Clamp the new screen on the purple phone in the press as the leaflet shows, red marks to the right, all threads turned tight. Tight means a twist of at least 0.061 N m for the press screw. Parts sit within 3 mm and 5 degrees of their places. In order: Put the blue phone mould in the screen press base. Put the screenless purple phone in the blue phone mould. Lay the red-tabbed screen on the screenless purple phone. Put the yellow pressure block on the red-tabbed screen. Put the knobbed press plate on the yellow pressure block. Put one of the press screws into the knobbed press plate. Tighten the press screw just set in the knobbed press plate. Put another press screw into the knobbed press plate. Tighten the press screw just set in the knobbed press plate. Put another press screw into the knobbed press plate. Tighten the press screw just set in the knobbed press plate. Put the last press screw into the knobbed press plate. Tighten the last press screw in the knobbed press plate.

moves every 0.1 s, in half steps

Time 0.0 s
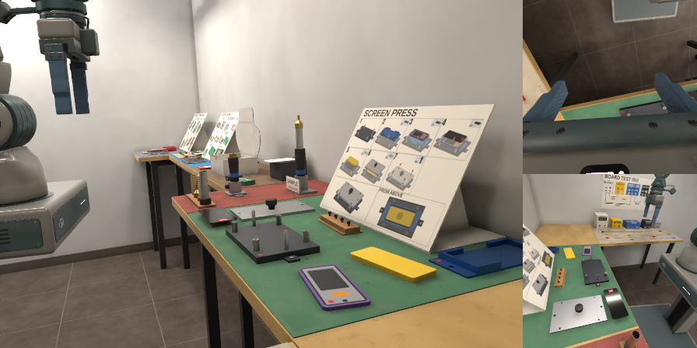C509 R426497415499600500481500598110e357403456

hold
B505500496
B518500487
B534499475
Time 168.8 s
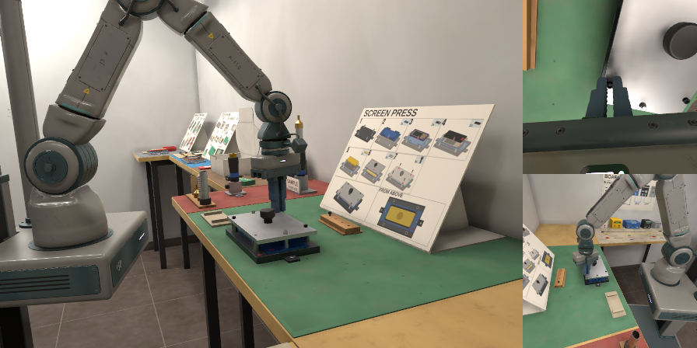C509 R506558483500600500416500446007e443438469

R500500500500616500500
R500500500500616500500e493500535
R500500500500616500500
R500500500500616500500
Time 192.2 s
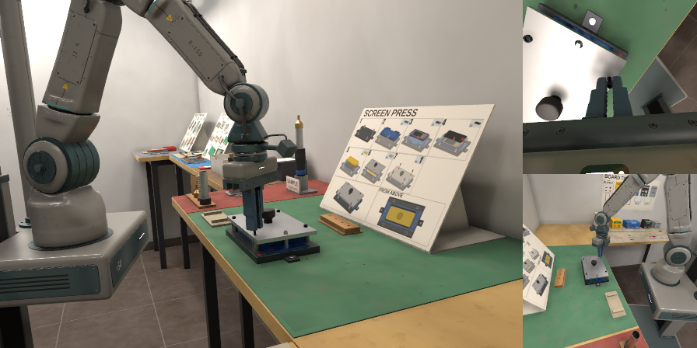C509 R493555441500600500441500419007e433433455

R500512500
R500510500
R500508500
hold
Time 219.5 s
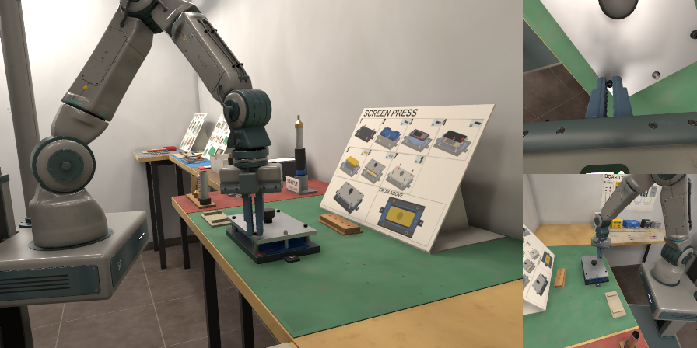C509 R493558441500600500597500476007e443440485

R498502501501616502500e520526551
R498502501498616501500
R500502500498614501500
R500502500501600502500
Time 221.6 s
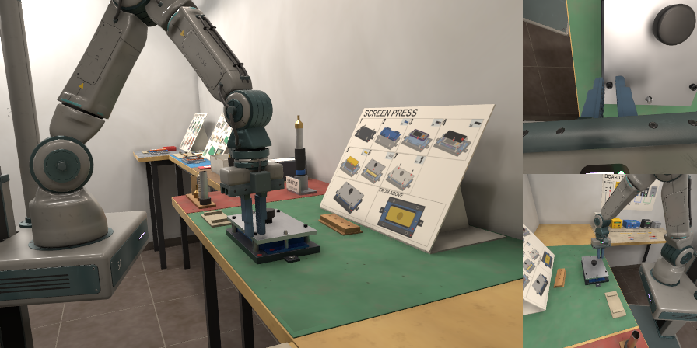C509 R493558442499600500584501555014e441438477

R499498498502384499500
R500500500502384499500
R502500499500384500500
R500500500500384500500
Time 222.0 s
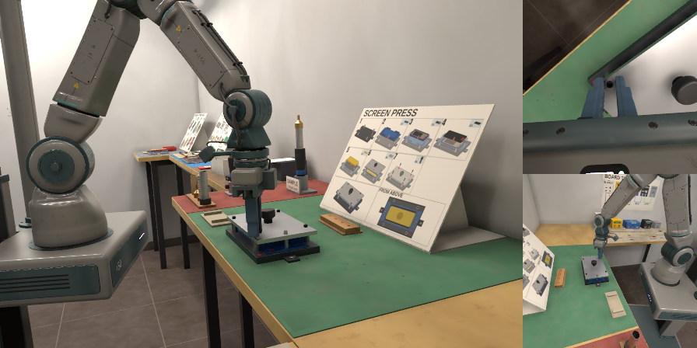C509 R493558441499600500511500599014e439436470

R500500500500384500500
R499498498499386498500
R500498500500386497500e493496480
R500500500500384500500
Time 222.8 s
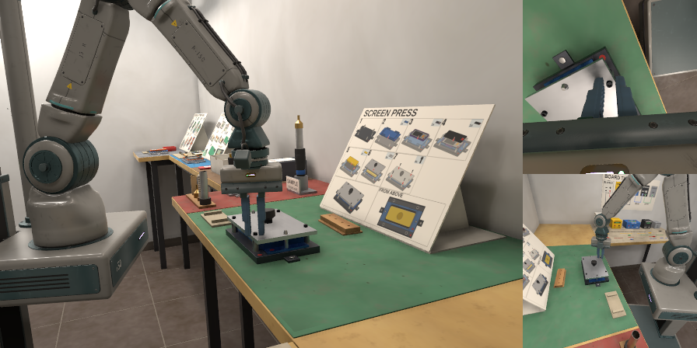C509 R493558441499600500400499493014e436434459

R500498500502386499500
R500498500502398499500
R500500500500418500500
R500502500500452500500
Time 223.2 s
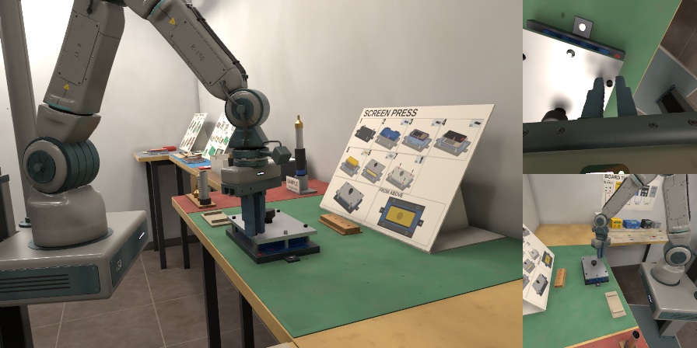C509 R493557441499600500432500426014e435434454

R500500500
hold
hold
R500500500500534500486
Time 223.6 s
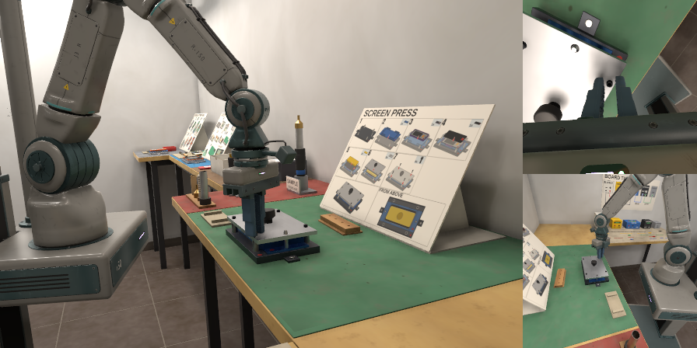C509 R493557441499600500438500422014e435434454

R500500500500568500500
R500500500500590500500e505502524
R500500500500604500500
R500500500498608501500
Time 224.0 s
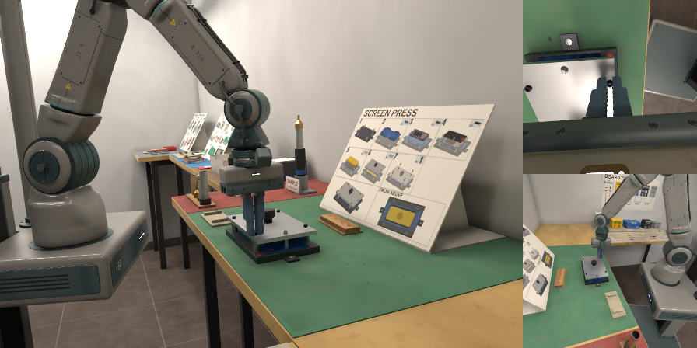C509 R493557441500600500403500474007e435434458

R500502500498610501500
R500502500500610500500
R500502500500610500500
R500502500501610502500
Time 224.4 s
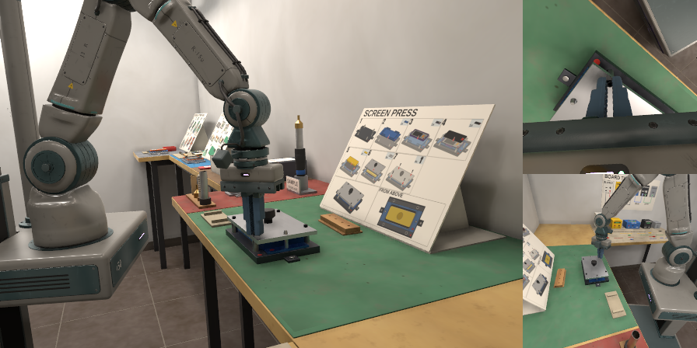C509 R493557441500600500416500554006e436434463

R500502500501610502500
R500502500500610500500e509504529
R500502500500610500500
R500502500501610502500
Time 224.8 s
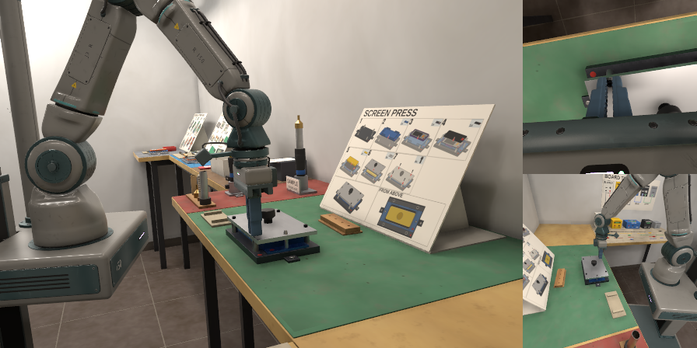C509 R493557441500600500473500596006e438435468

R500502500501612502500
R500502500498612501500
R500502500498610501500e510510536
R500502500500610500500
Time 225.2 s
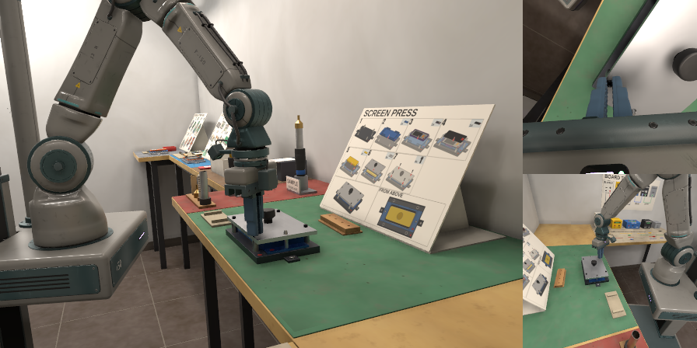C509 R493557441499600500562501578006e440437475

R500502500500610500500
R500502500501610502500
R500502500501610502500e515518542
R500502500500610500500
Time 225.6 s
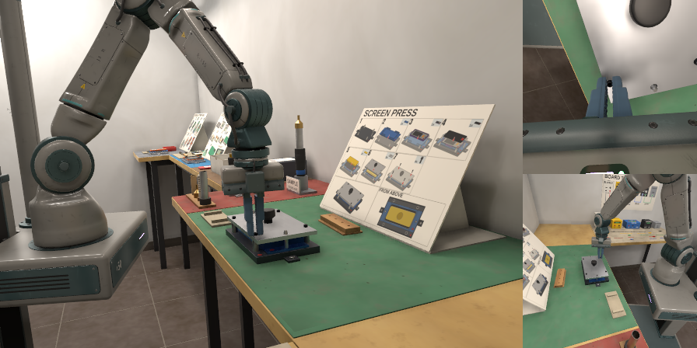C509 R493557441499600500599501517006e443440482

R500504500498606501500
R500502500498586501500
R500502500500564500500
R500504500500554500500
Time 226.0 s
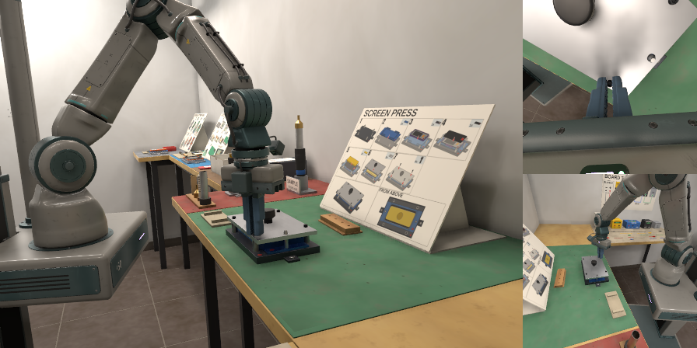C509 R493557441500600500583500444006e445443490

R500504500500554500500
R500504500500554500500e512518529
R500504500500552500500
R500504500498552501500
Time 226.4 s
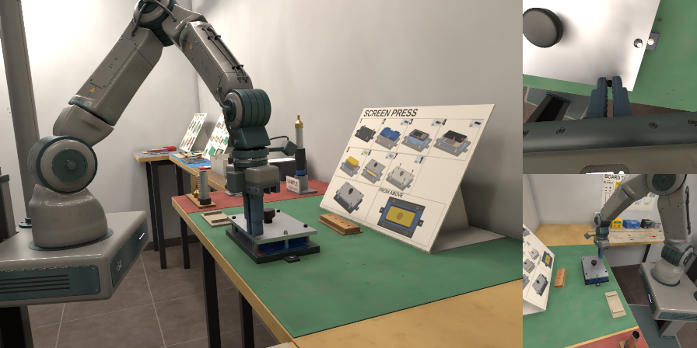C509 R493557441500600500554500416006e447446495

R500504500500552503500
R500504500501552502500
R500504500500550500500
R500504500500538500500
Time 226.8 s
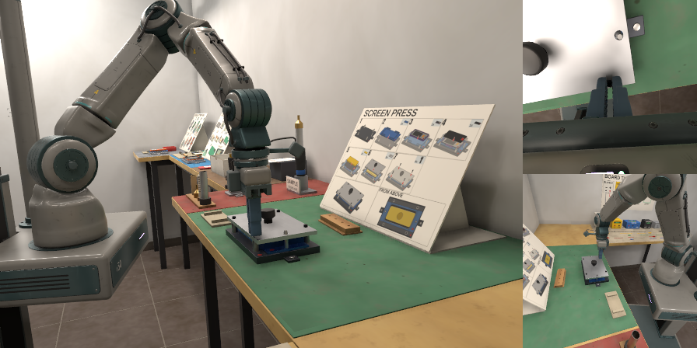C509 R493557441499600500522501402006e449450500

R500500500500500500500
hold
hold
hold
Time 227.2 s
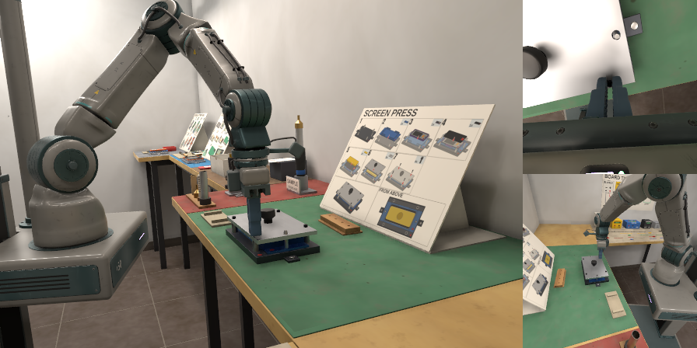C509 R493557441500600500517500401006e449450500

hold
R500500500500500500534
hold
hold
hold
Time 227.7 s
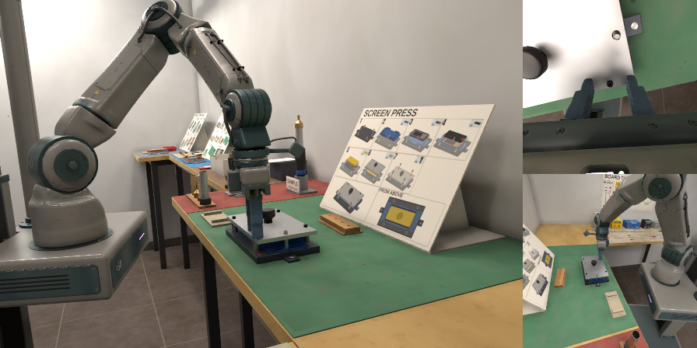C509 R493557441500600500517500401040e449450500

hold
R500490500
R500476500
R500460500500492500500
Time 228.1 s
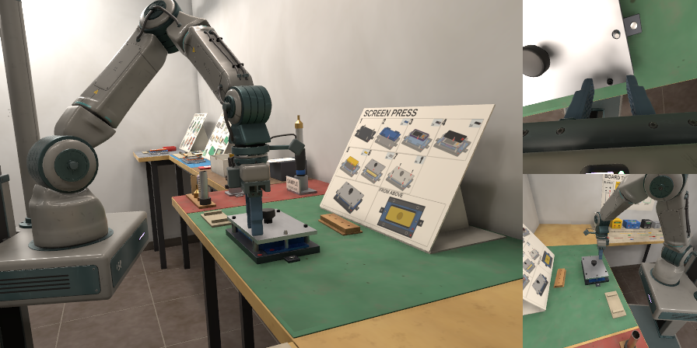C509 R493555441500600500517500401040e448449500

R500450500500482500500
R500450500500472500500
R500452500500466500500
R502454499500464500500
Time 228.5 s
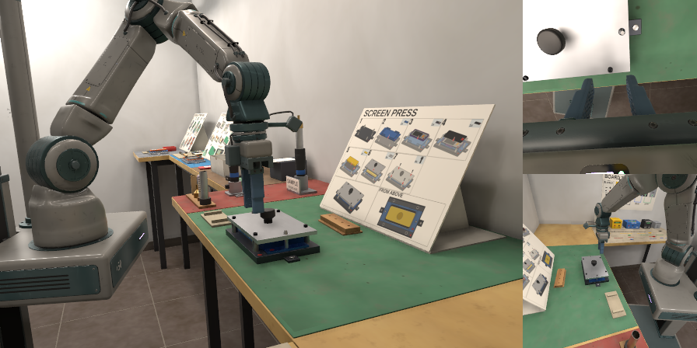C509 R493544441500600500536500407040e440443498

R500454500498462501500
R500456500498462501500
R500456500500462500500
R499454498501462502500
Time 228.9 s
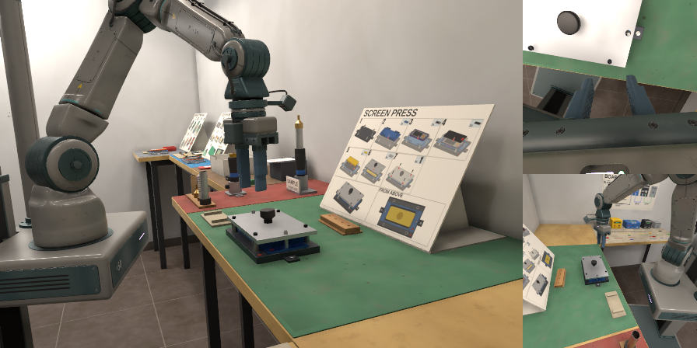C509 R493534441500600499561500421040e433438493

R499454498501462502500
R500462500500472500500
R500470500500484500500
R500482500e494498502
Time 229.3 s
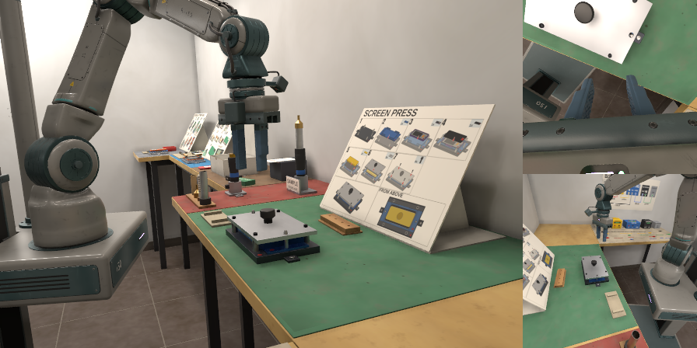C509 R493526441499600499576500435040e427434489

R500494500500498500500
R501500502
hold
hold
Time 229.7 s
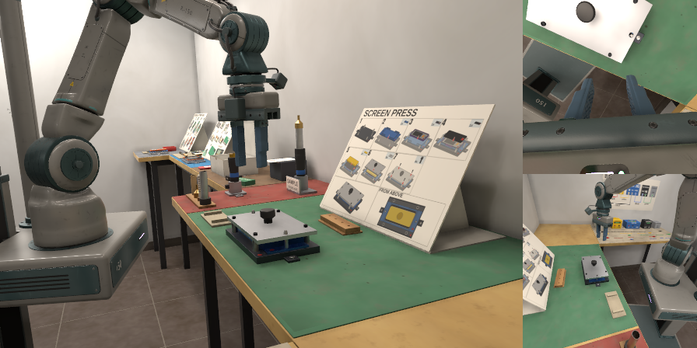C509 R493525441499600499577500436040e427434490

hold
hold
hold
hold
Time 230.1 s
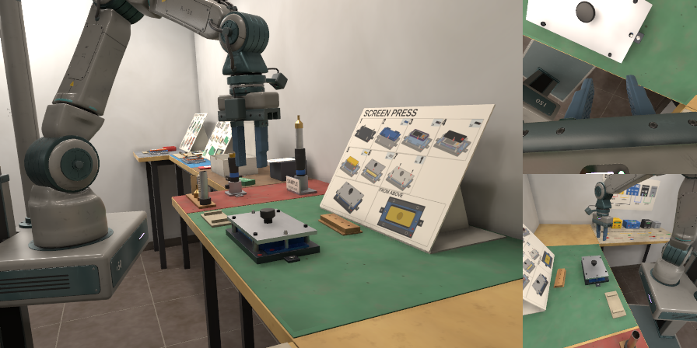C509 R493525441499600499577500436040e427434490

hold
hold
hold
hold
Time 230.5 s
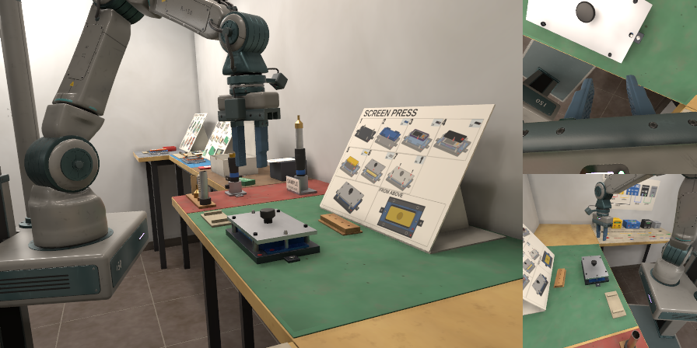C509 R493525441499600499577500436040e427434490

done
